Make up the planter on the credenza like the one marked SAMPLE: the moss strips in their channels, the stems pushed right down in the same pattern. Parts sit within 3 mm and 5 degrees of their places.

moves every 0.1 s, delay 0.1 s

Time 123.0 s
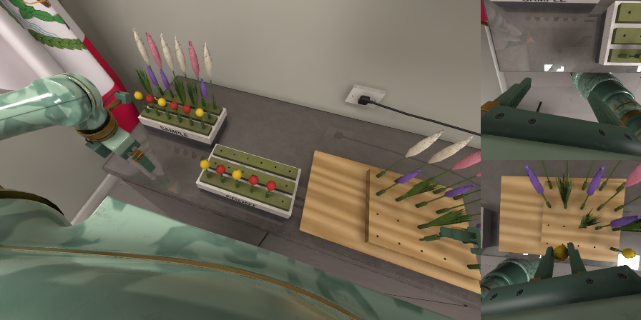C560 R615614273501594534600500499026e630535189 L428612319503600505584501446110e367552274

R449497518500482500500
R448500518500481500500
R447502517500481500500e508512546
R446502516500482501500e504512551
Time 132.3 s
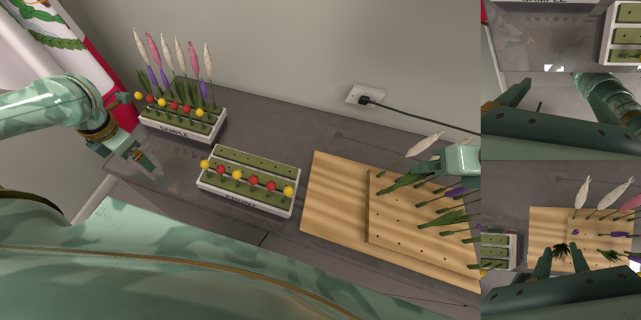C560 R599597303501594534600500496034e635540222 L428613319503600505584501446110e367552274

R445500512500482500500
R447501512500483500500
R447502512500483501500
R448503513500483501500
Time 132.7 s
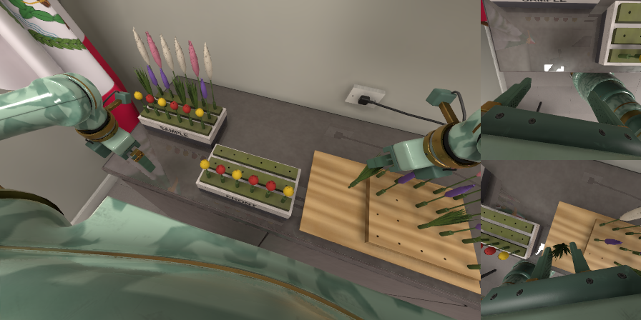C560 R572597308491594533596499527034e630541245 L428612319503600505584501446110e367552274

R448502513500484500500
R447502512500484500500
R447501512500484501500
R448501512500484501500
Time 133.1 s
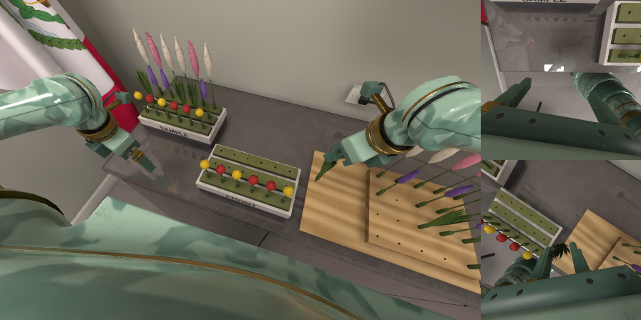C560 R551598313484594530588500547034e622543260 L428612319503600505584501446110e367552274

R447501512501484500500
R447501512501485500500
R448501512500486501500
R448501512500487501500
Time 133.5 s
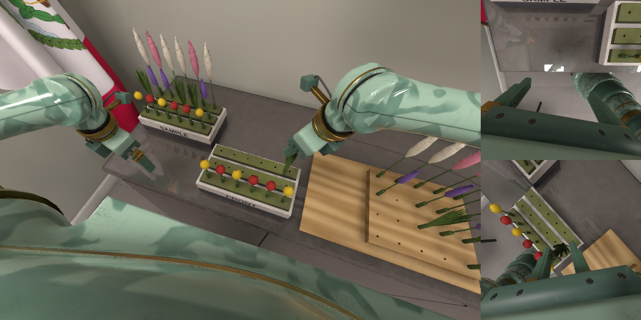C560 R528599318478594525574500567034e607545277 L428612319503600505584501446110e367552274

R448502512501487501500
R448502512501488500500
R449502512501490500500
R449503512501491501500
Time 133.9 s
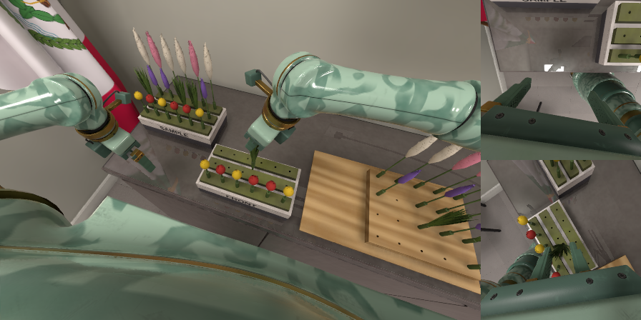C560 R504600323473594520559500580034e588547289 L428612319503600505584501446110e367552274

R451503512500493501500
R456502511500496500500
R467501509501498500500
R479501506501499501500
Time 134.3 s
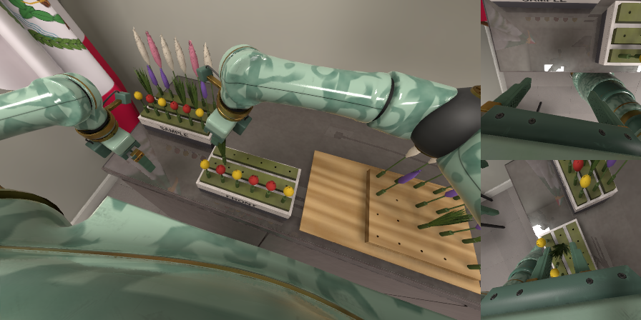C560 R483602328471594516550500586034e567548294 L428612319503600505584501446110e368552274

R491500503
hold
hold
hold
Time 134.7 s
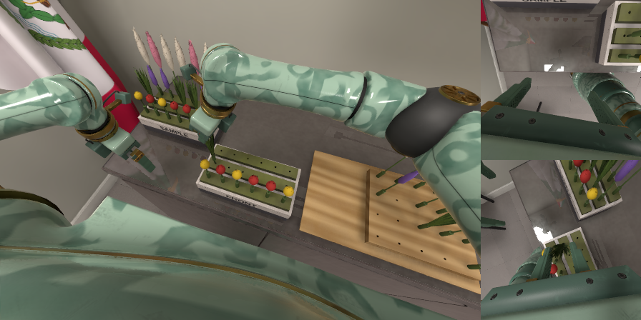C560 R477602330470594517549500587034e561549295 L428612319503600505584501446110e367552274

R501500500
R501502501
R501503502
R500504501
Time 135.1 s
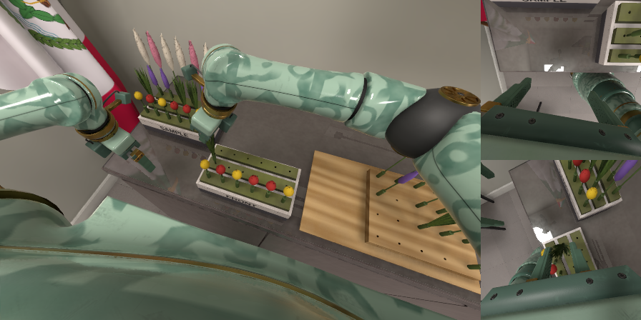C560 R477602330470594517549500587034e561549295 L428612319503600505584501446110e367552274

R500505500
R501505500
R501505500
R500505500
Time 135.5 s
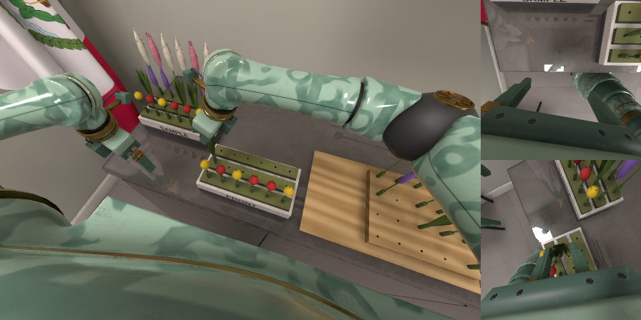C560 R477605331470594517549500587034e561551294 L428612319503600505584501446110e368552274

R500505499
R500505499
R500505499
R500505500
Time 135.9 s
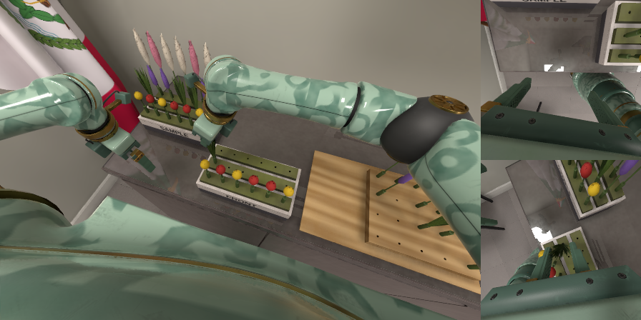C560 R477607331470594517549500587034e561552294 L428612319503600505584501446110e368552274

R500505500
R500505499
R500504499
R500500500
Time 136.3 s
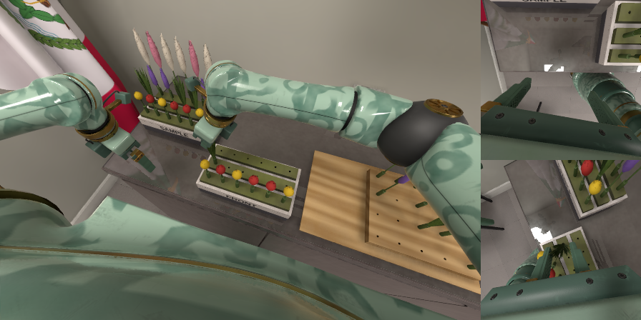C560 R477609331470594517549500587034e561554294 L428612319503600505584501446110e367552274

R500500500
hold
hold
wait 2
R500500499500500500524
